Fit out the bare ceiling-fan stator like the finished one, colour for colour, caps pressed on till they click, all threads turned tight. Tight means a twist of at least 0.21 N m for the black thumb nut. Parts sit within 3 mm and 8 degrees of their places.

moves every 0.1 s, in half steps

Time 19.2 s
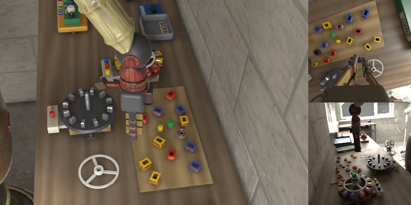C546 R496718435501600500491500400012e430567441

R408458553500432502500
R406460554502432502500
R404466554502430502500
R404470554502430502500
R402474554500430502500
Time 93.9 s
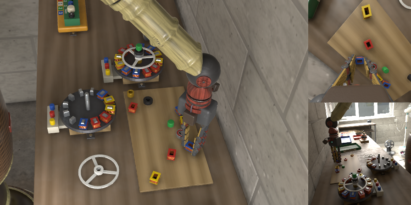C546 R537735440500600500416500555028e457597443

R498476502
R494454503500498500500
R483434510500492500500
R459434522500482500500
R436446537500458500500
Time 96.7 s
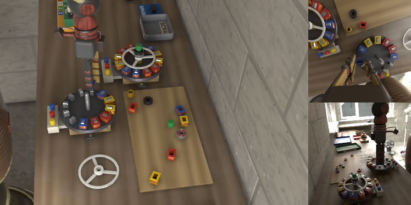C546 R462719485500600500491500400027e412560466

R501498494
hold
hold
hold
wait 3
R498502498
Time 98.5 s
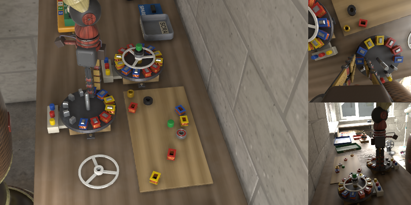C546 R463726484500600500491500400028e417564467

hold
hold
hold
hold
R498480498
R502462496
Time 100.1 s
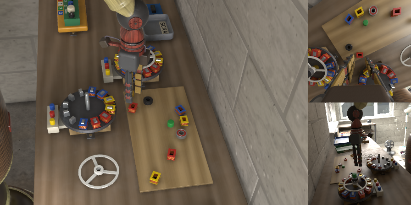C546 R494724477499600500472500404037e431571463

R502522496
R498508498
hold
hold
hold
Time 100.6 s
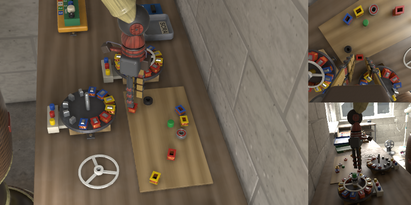C546 R494727477500600500472500404037e433573463

hold
hold
R498510498
R498524498500502500500
R496534498
R500532500500500500485
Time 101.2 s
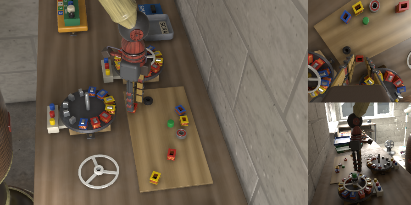C546 R494733477500600500471500404037e436576464

R498522500
R498512498
hold
R498498498
hold
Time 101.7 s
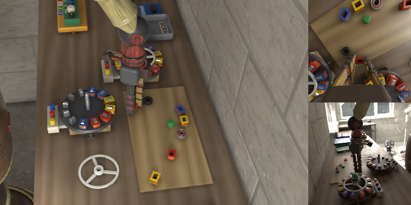C546 R494735477500600500471500404028e437579464

hold
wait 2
R498476498
R496452498
R490422499500492498500
R476412501500480500500
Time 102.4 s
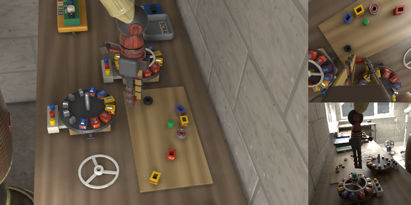C546 R493725477501600500475500403027e433573463

R443422506500464500500
R408446510500450502500
R386474514500440502500
R382490516500438502500
R388506514500444502500
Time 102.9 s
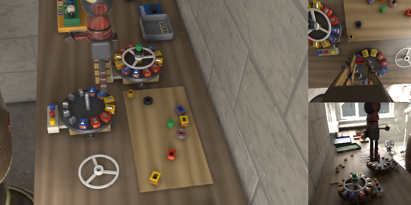C546 R469716481501600500520500402027e415560463

R400512512500450502500
R423514506500464502500
R445512504502478502500
R470506501502490502500
hold
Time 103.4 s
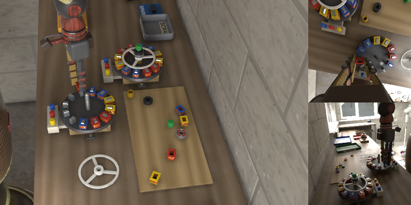C546 R454719483500600500542500409027e408558465

R496498498
R498498498500500500500
hold
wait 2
R498502498
R498508498
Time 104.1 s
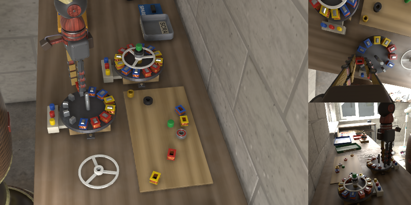C546 R454719483500600500542500409027e408558465

R498512498
R498514498
R498520498
R498524498
R498518498
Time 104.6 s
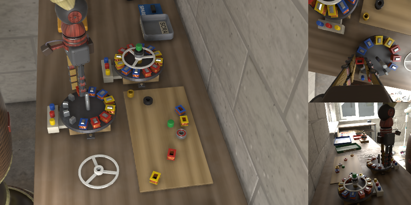C546 R454725483500600500542500409027e412561466

R498508498500500500510
R498500498500502500506
hold
R498498498
hold
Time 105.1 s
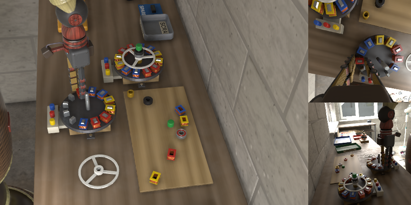C546 R454726483500600500542500409034e413562467

hold
hold
hold
R498476498
R500452496500500500503
R507422493500504498500
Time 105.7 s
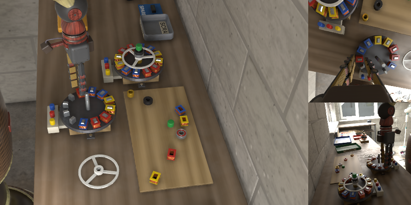C546 R454722483500600500542500409034e410560465

R516412484500512500500
R544416466500518500500
R570436449500522502500
R589468437500522500500
R596496432500524500500
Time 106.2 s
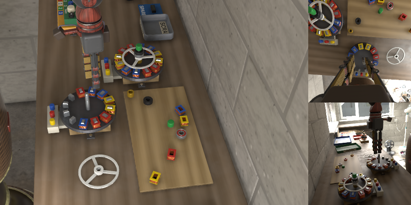C546 R469706472500600501526501403037e405553458

R594518428500524500500
R594528430498524500500
R592536431498522498500
R590540433498522498500
R590544433498524498500
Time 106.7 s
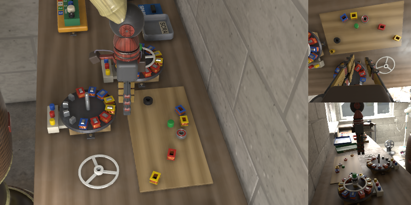C546 R493714455499600501506501400037e424563451

R590546433498524498500
R590544433498524498500
R590542433498522498500
R583536438498520498500
R576530446498518498500
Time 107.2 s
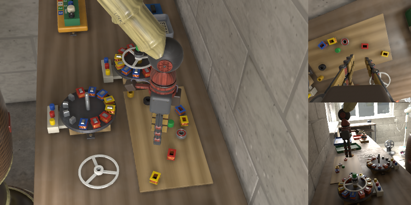C546 R515725438499600500486500401037e441578443

R559518458500512498500
R544510468500506496500
R522502482
R507498493498500498500
hold
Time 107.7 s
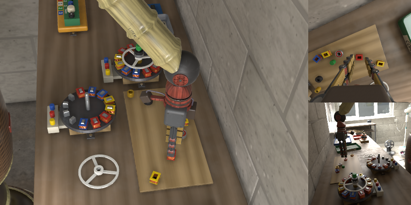C546 R523727432500600501482500402037e447584439

hold
hold
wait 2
R498496504
hold
R496496504
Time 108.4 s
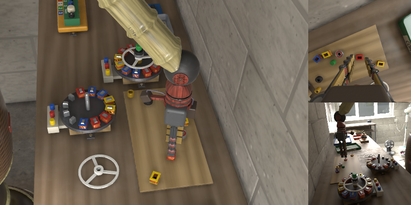C546 R523727433500600500482500402037e447584439

hold
hold
hold
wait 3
R498512502
R500526502
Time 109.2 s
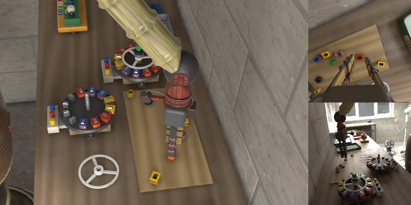C546 R523729433500600500482500402037e448585439

R498534502
R498530500500502500485
R496522500
R496512502
R498502502
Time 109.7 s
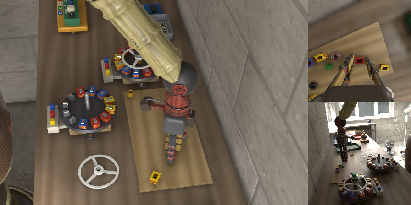C546 R523735433500600500482500402035e450590439

hold
hold
hold
hold
hold
R491478505500496500500
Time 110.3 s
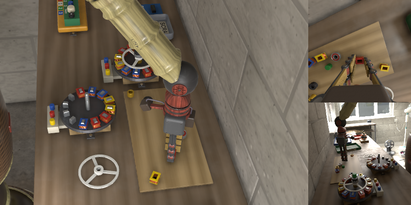C546 R523736433500600500482500402027e450590439

R481460510500494500500
R461442522500486498500
R442440532500478500500
R429436541500468500500
R421438546500464502500
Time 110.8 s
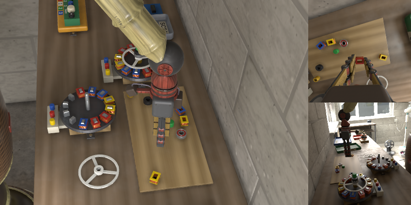C546 R513723439501600500497500400027e440577443

R414442549500462502500
R412446551500462502500
R410450551500462502500
R410454553500462502500
R410458553500462502500
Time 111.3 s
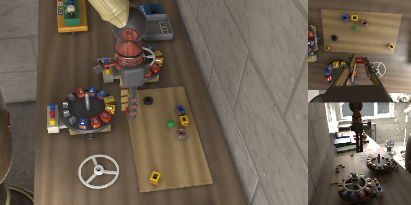C546 R491711451501600500529499404027e422562449

R408462553502462502500
R404468554502462502500
R404472554502462502500
R404482554500462502500
R404492554500462502500
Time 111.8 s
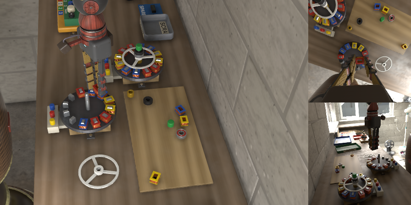C546 R468703465501600500559499419027e403552454

R404512554502462502500
R412528551502464502500
R430550539502468502500
R451562525502474502500
R472564513502482502500
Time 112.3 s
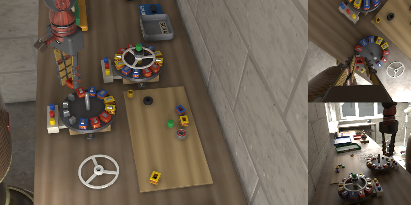C546 R449712477500600499579500439027e399553460

R487548505502490500500
R496526500
R496508498
hold
hold
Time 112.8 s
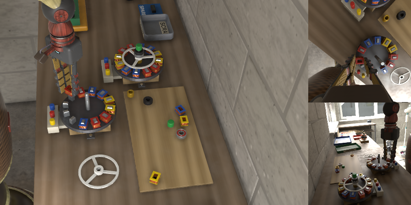C546 R447720478500600500582500443027e404556462

hold
hold
hold
hold
R499498494
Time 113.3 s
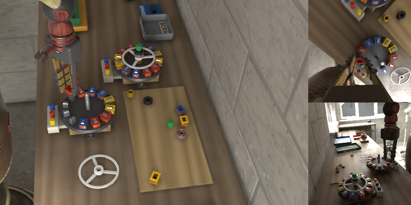C546 R447720478500600500582500443027e404556462

hold
hold
hold
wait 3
R500502498
R500506498
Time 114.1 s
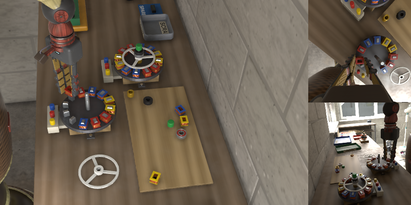C546 R448720477500600500582500443027e404557462

R498510498
R498512498
R498520498
R498524498
R498520498
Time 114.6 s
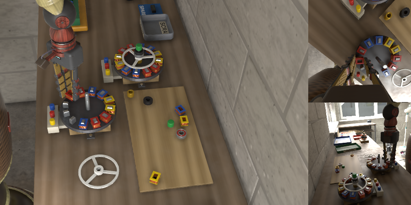C546 R448725477500600500582500443027e408560463

R500510498500500500510
R498502498500500500506
R498498498
hold
hold
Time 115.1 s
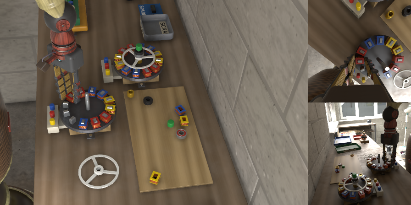C546 R448727477500600500582500443034e409561464

hold
hold
hold
R498476498
R498454496500502500503
R505426492500510498500
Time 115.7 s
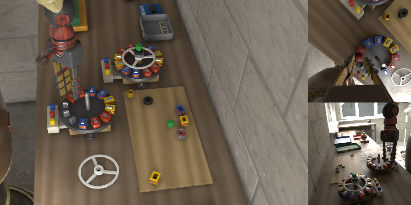C546 R448721477500600500581500442034e406558463

R512414483500520500500
R532414467500532500500
R552428447500540502500
R570456429500544502500
R579480420500546500500
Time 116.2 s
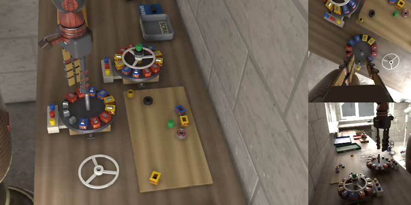C546 R459704466500600501560501420037e398550455

R581502418498546500500
R579514418498546500500
R577526418498544500500
R577530418498544500500
R577534420498546498500
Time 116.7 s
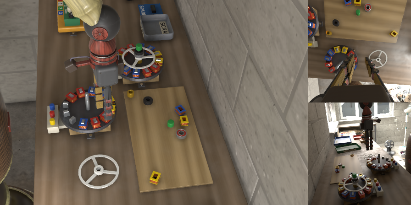C546 R479710446499600501525501403037e413557447

R577536422498546498500
R575540421498546498500
R574542423498546498500
R574542423498546498500
R572542425498544498500
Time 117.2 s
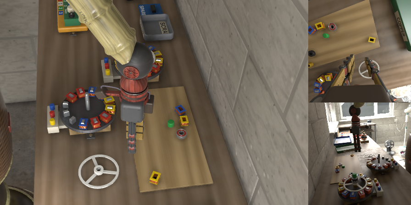C546 R498720426499600501486501401037e430569437

R568538429498538498500
R561532436498532498500
R550522449498522498500
R534514463498512500500
R518506480
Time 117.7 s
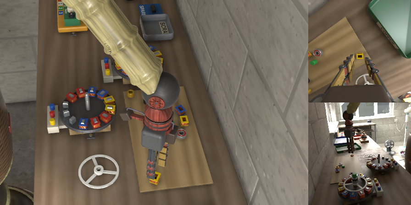C546 R510727413499600500466500406037e441580429

R507500493
R498498502500500498500
R498496502
hold
hold
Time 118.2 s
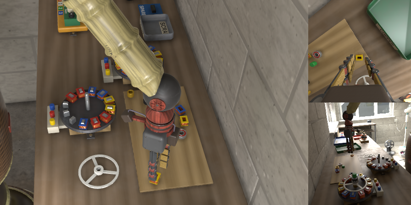C546 R511727412500600500466500406037e441581428

hold
hold
R495496506
hold
hold
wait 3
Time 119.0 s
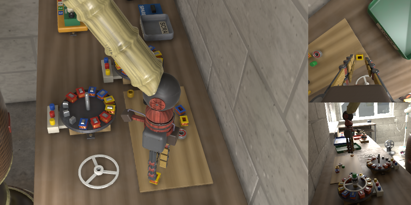C546 R511727413500600500466500406037e441581429

hold
R498510502
R498524502
R498534502
R500532500500500500485
R498522502
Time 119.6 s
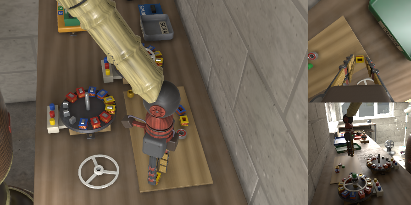C546 R511734413499600501466500406037e444585428

R498510502
hold
hold
R498496500
hold
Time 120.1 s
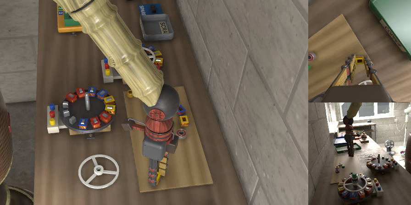C546 R511735413500600500466500406028e445586428

hold
hold
hold
R498476502
R496454504
R487430511498494498500
